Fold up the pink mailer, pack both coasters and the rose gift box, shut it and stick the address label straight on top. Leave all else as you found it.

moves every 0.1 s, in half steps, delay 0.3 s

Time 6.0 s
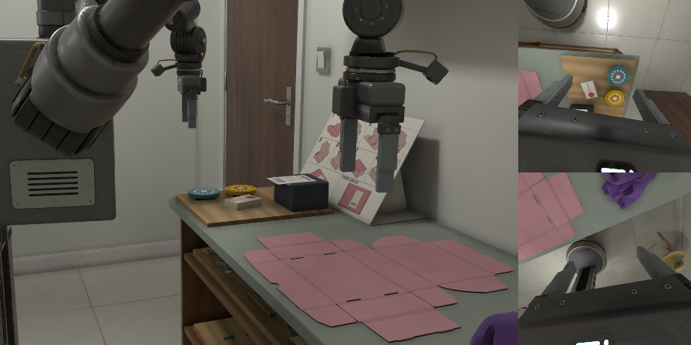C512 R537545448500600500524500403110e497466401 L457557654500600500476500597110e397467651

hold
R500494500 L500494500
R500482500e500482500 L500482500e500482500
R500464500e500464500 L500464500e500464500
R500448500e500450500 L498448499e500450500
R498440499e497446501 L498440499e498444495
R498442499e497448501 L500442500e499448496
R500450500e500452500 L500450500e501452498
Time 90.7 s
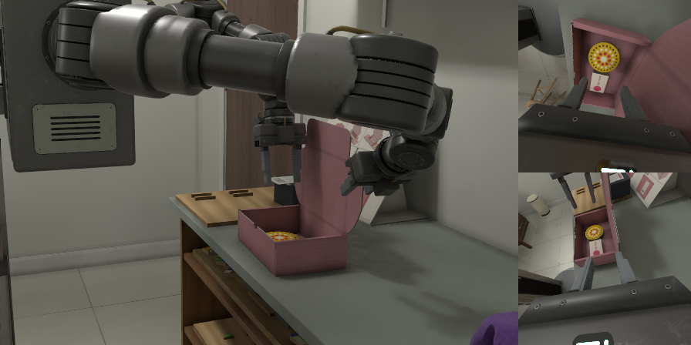C512 R549564533470552580594503533038e538512423 L515578589510595471594501533059e458491648

R468540599 L507490634458498488500e433534534
R475534574500502500494 L549486616458498488497e497532501
R486524542 L595480581458500488500e566534468
R496512518500502500476 L624480540462500487500e606536443
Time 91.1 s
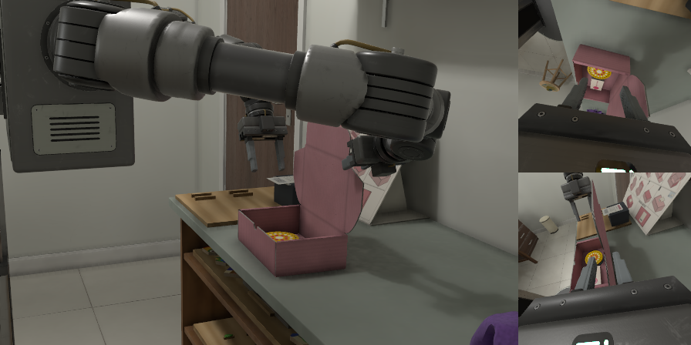C512 R547563555468542585594503534030e541518439 L509576619518580443594502533059e436497662

L631482482475500492500
R498502499 L616488440489500496500
L574492439
L533496467
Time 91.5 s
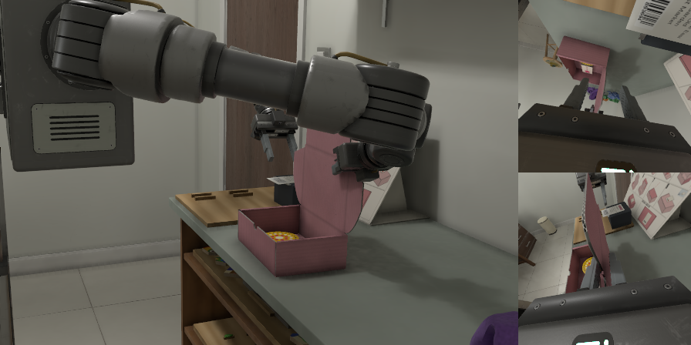C512 R545566561469543585594503533004e541520444 L526573630524564427594503533056e451504654

hold
L501500498
hold
L502506488
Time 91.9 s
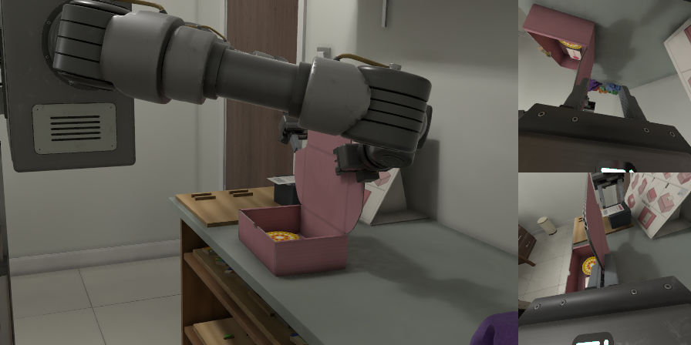C512 R545566561469543585594503533003e541521444 L538572622524562425595503533056e459505648

L502518471
L486522461499500502500
L460512463
L442500465
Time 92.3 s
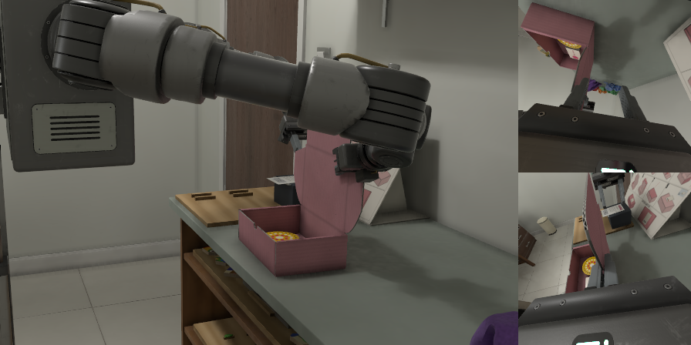C512 R545566561469542585594503533003e541521444 L538572621524562425594503533056e459506648

L443498455
L458498443
L478498433
L497498429498500499492
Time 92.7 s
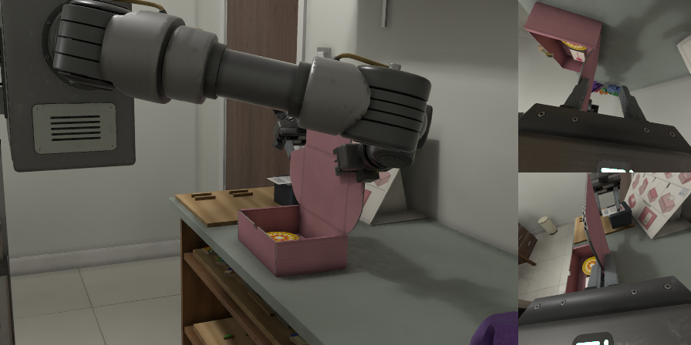C512 R544566561467542584594503535003e541520444 L530575613524562425594503533056e450508655

L510498434
L519498443498500499483e522504486
L524500453500500500500
L523502470498500499483
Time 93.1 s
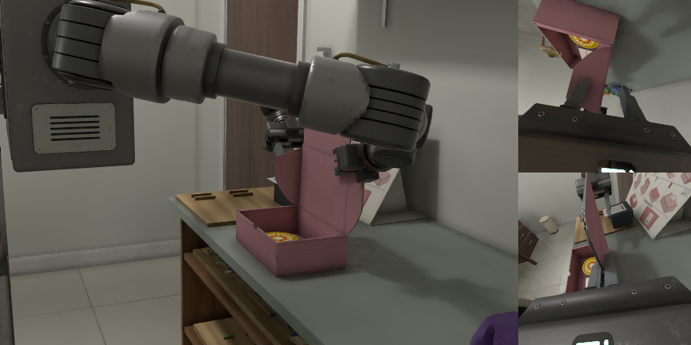C512 R545566561468542585594503534003e541520444 L527574602524562425594503533048e448510656

L518504489492500497500
L512504502489500496479
hold
R499500502500500500500
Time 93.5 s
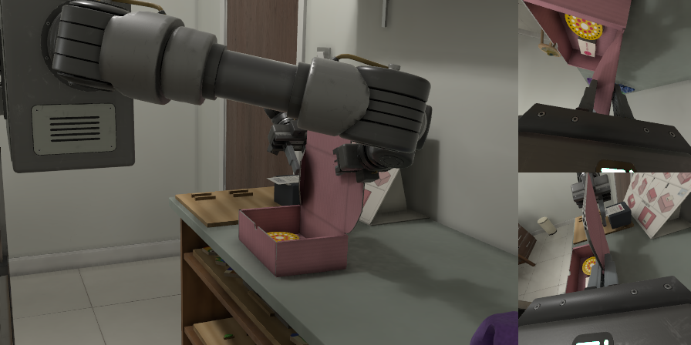C512 R545566561469542585594503533003e541521443 L531574594524561424594503533018e452511653

hold
R500500500500500500519
hold
hold
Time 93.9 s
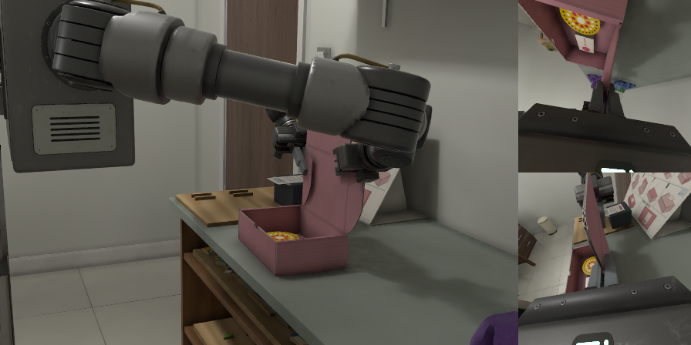C512 R545566561469542585594503533003e541521444 L532574595525557422595503532007e452512653

hold
hold
hold
R509490480500500500506
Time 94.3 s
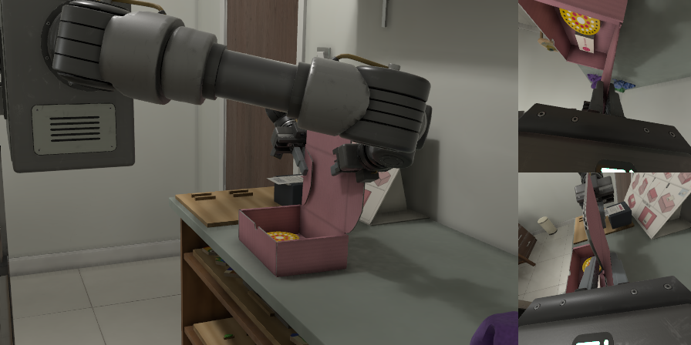C512 R545566561469542585594503533022e541521444 L532574595525557422595503532007e452512653

R524472443e494476449
R543460418498502499512e495458435
R558460416494500498500
R566478438488500498516
R574502464482498496500
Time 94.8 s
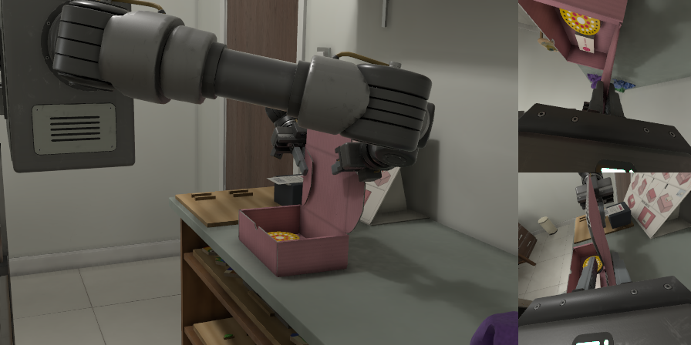C512 R549562552469543585594503533040e541517437 L532574595525557422595503532007e452512653

R567538478477500494500
R555576476472498490500
R528588486475500492500
R499568508485500495500
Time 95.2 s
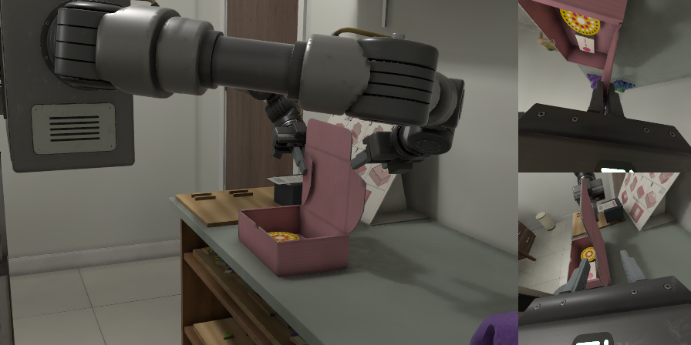C512 R560560544470550581594504533056e542509437 L532574595525557422595503532007e452512653

R469538517
R446514505
R432502494e492502457
R428498501
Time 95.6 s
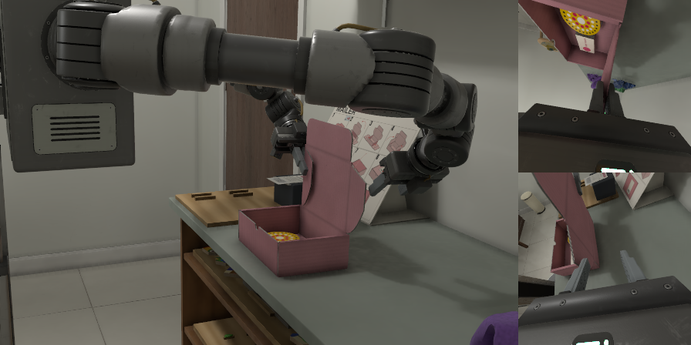C512 R564574543472561574594504533056e543511443 L532574595525557422595503532007e452512653

R434498520
R441498541
R453498556500498500492
R464498562
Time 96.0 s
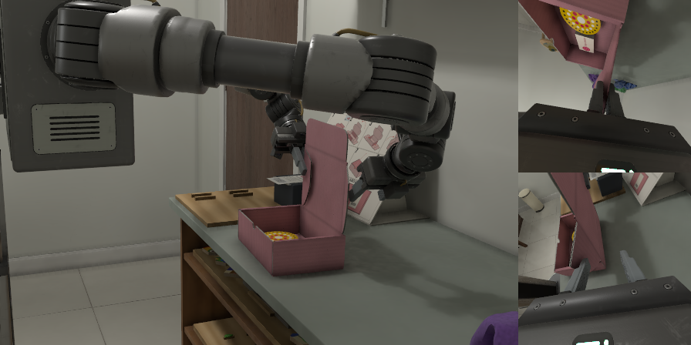C512 R552575543472562574595504532055e542512437 L532574595523557421595503530007e452512653

R480498559502500501478
R491500552
R500502538504502501483
R508504520508500503500
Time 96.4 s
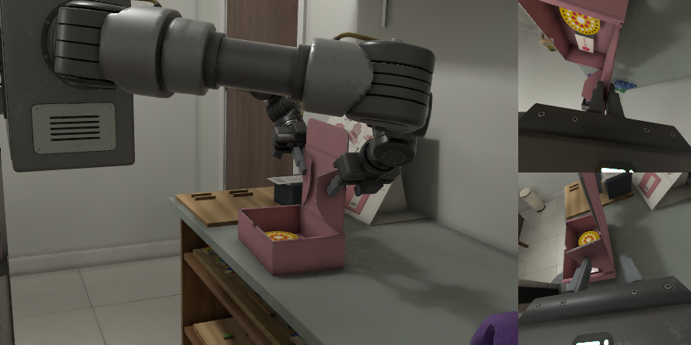C512 R544574552472562573594504533041e542514444 L532574595524557422595503532007e452512653

R508504507509500503490
R508504503508500503482
hold
hold
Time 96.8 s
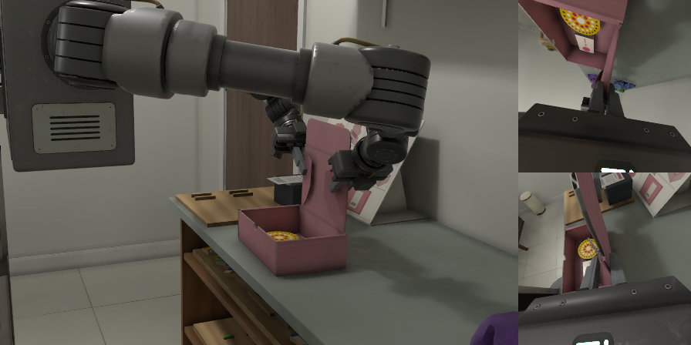C512 R544575558471559575594504533014e542516448 L532574595525557422595503532007e452512653

R491504497504502489500 L491504497504498489500
R472504490512502466500e494502456 L474504491512498466500
R456508485519502445500 L458508486519498445500
R449514482522502436500 L451514483522498436500
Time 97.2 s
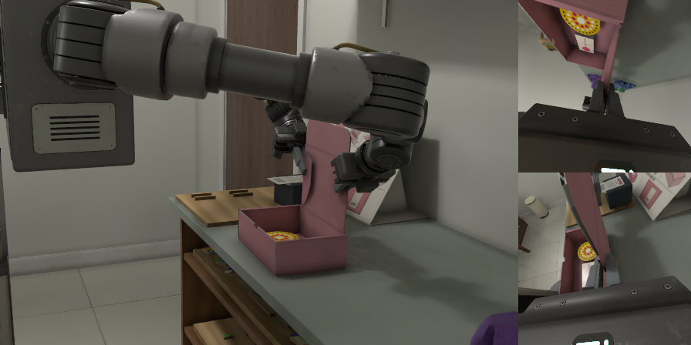C512 R545575558471557577594503534007e542517447 L532574595525557422595503532007e451512654

R451520483523502434500 L453520484523498434500
R456526485522502436500 L455526484520498435500
R458532486522500436500 L457530483520500435500e425552516
R460536488524500436500 L459536484520500435500e432562506
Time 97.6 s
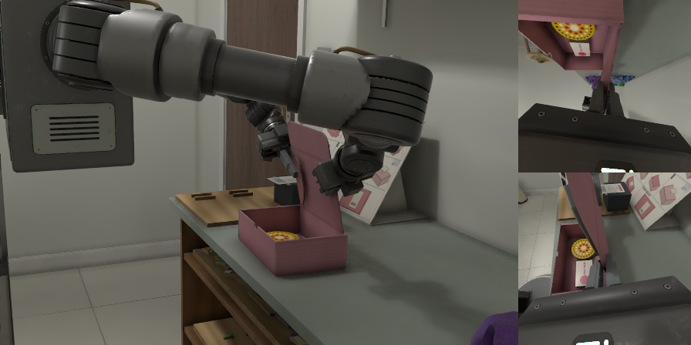C512 R537576555491554583589467532007e540521436 L524576592544554429589467530007e434517662

R468532489519500450517 L468530489516500448500e451552500
R481520494512502470500 L481520494508500469500e471534498
hold
hold
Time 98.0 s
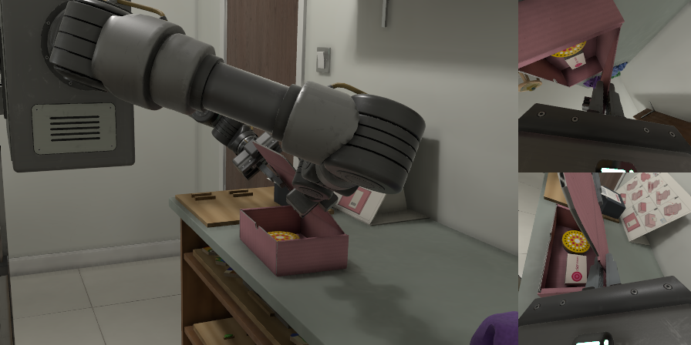C512 R530582553511541590567429524007e534536429 L517581590565541436567429522007e421527664

R499494489
R495484465
R491474440
R489468422e484462425
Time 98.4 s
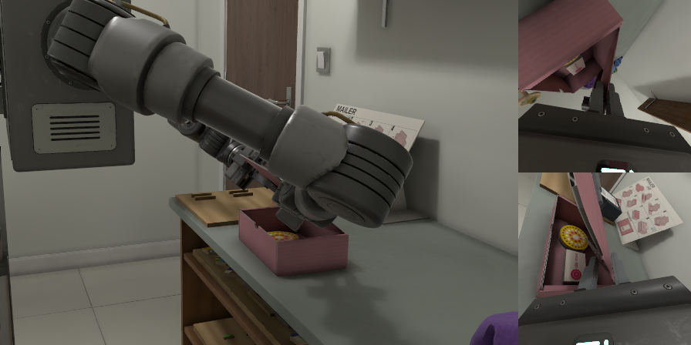C512 R528583552515537592561423521024e532539428 L515583589568537437561423520007e420529664

R490458431490502505503
R494444456472508514500
R497432484455514520505
R499430502448518522500
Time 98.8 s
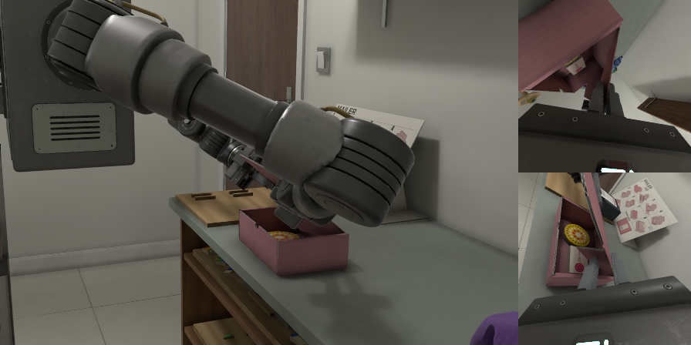C512 R526578539515539591562424522026e530532416 L516583589568537437561423520007e420529664

R502432507446520522500
R501440522444522521514e532284672
R495454547437524523500
R488468572430526525515
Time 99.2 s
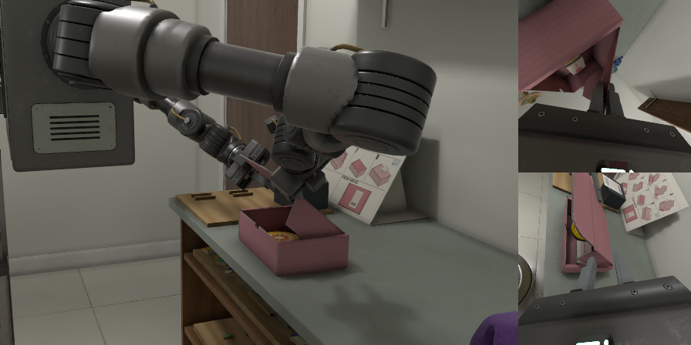C512 R525567537516562577572439534031e540503429 L515583589568537437561423521007e420529664

R481480586428528526500
R478486590430528527514
R476492589431528527500
R473504590443522525517
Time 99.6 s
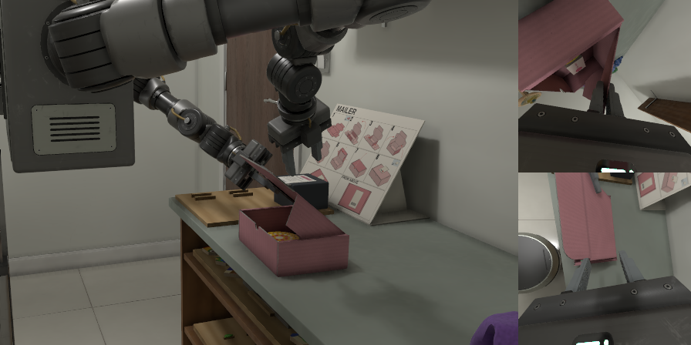C512 R524559546513588545585467541060e537471469 L515583589568537437561423521007e420529664

R466526598463514517500e414522669
R470538587483506507500
R482528553
hold
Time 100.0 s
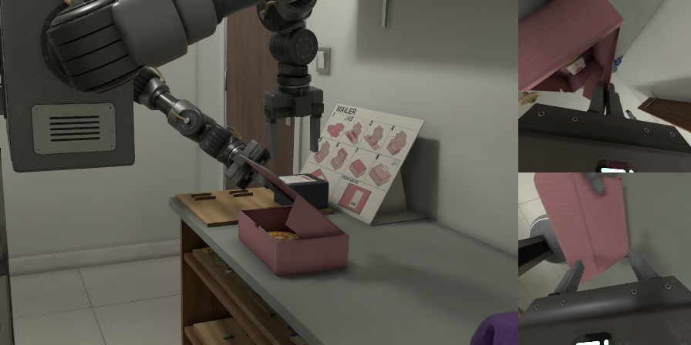C512 R519558563501600504594498534090e522469506 L515583589568537437561423521007e420529664

hold
hold
hold
hold
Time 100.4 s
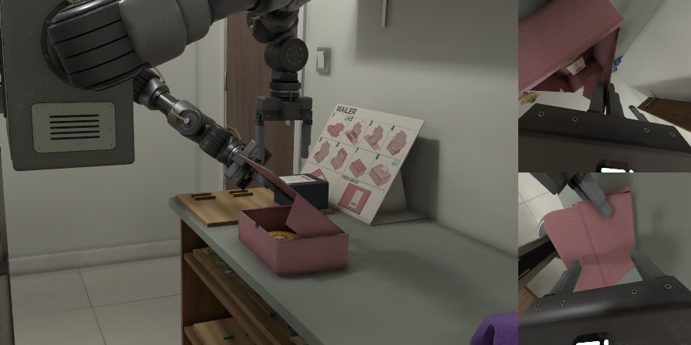C512 R516562572500600499595501533089e517472514 L515583589568537437561423521007e420529664

R501500503
R502498501
hold
hold
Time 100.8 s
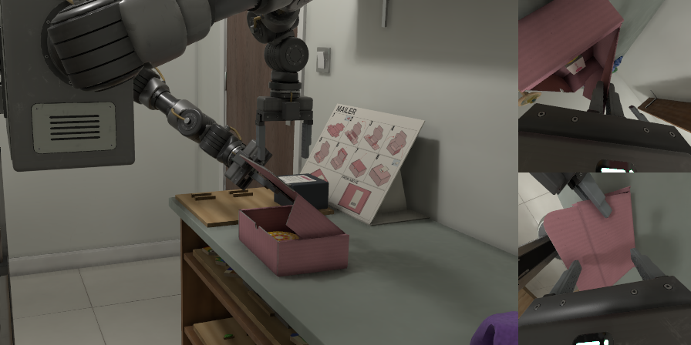C512 R516562572500600500594500533089e517472514 L515583589568537437561423521007e420529664

hold
R484524497
R470548494500498500500
R468564493
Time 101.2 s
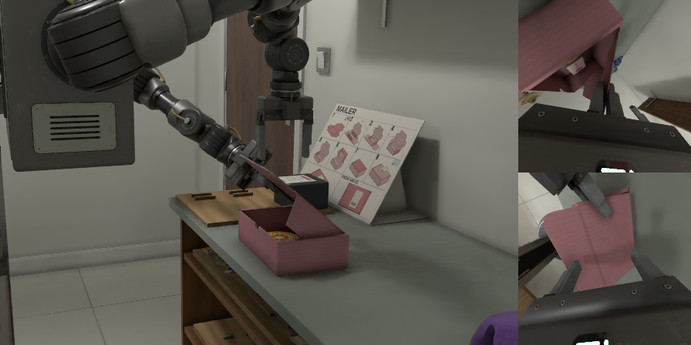C512 R516562573500600500594500533089e517472514 L515583589568537437561423521007e420529664

R482560496
R498558499
R511556504
R523550506
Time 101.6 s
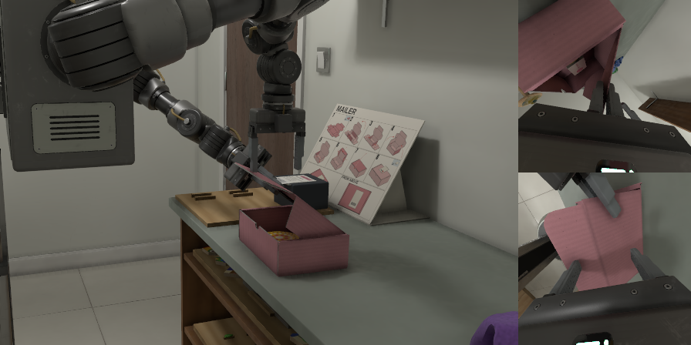C512 R511573571499600500594501534090e519478515 L515584589568538437561423520007e420529664

R529544508
R532534511 L498494495
R534528512501500496485
R523526508
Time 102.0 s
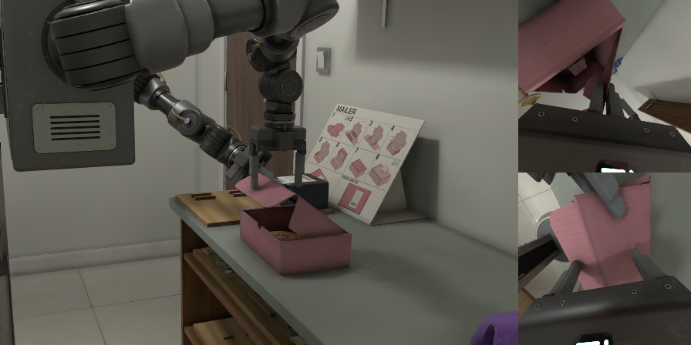C512 R513580572498600499594502534091e519484517 L516584590569538438561423520007e420529664

R511526504 L498496495496502501517
R504520499
hold
L500500500500500500500
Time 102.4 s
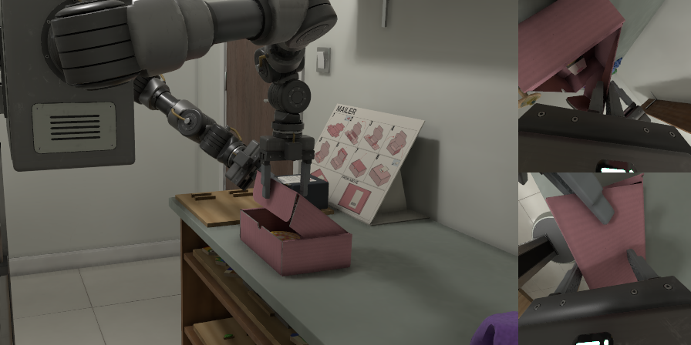C512 R517585574499600499594501534076e519488518 L516583589569537438561423521011e420529664

L499498504
L483490518
L465480534
L447472550
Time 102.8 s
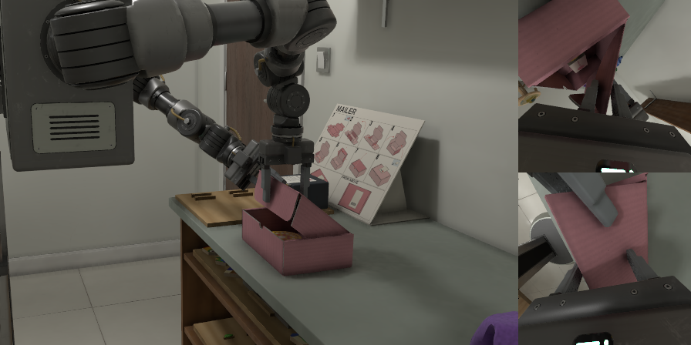C512 R517586574500600500594500534076e519489518 L515583589568537437561423521024e420529664

R500504500500500500503 L441468560500500500503
R496514499 L456472586504492499500
R494522498e499508502 L475480616511484499506
R491526497 L487488635513478498500
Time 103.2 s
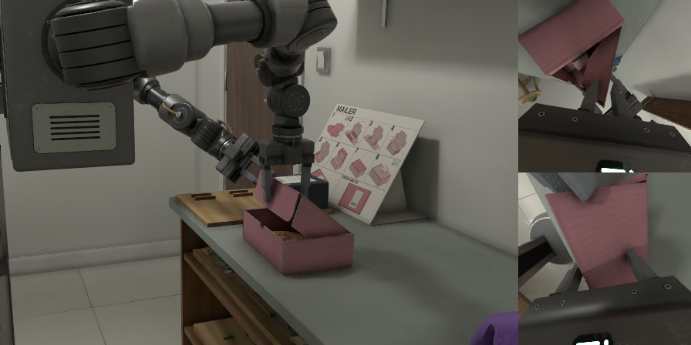C512 R518586574500600500594500534077e519489518 L507578597569537437561423521024e409524667

R491526497 L492496641515478499503
R489524494 L491502643515476499500e446472503
R487524494499500504505 L492510641517476500503e460478501
R487520494 L493522637517476500500e468486500
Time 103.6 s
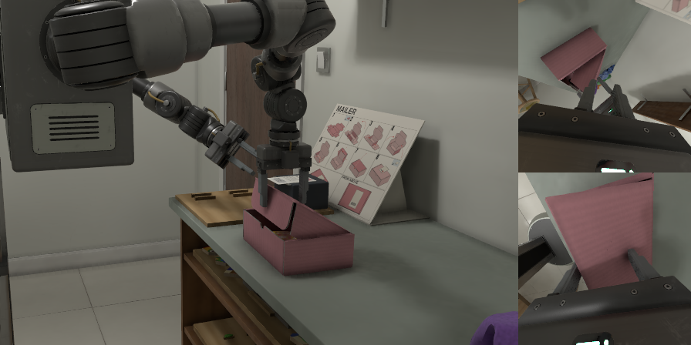C512 R516589573501600500594499534081e519490518 L503575621576541449557421522033e395517669

R486520493499500504510 L497532632515478499500e484500499
R481518494 L517548611513480498500e515514499
R481520494 L534556586511486499500
R485522495 L535544546506492500500
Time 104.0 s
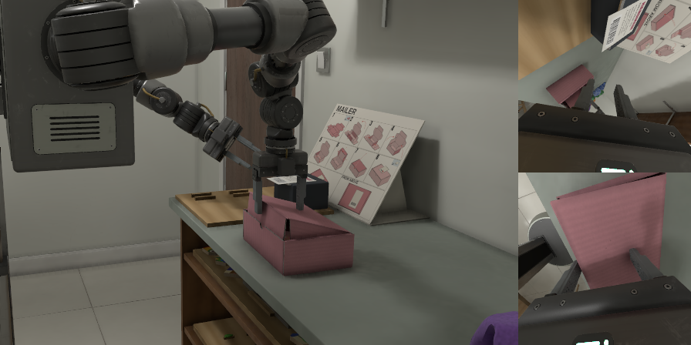C512 R514592572500600500594500534096e519492519 L501579647582545465554419522036e389515669

R491522495 L519522519502496501503
R493516496
R493506496499500502497
R497490497
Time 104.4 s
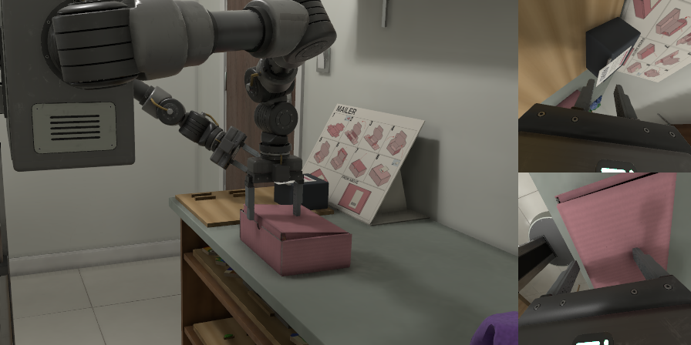C512 R511596572500600500594500534097e519495519 L506587658585546473552417522037e395518669

R503476497502500501500
R524448487513500505500
R543430468525500508500
R566432442534502512500e588460355
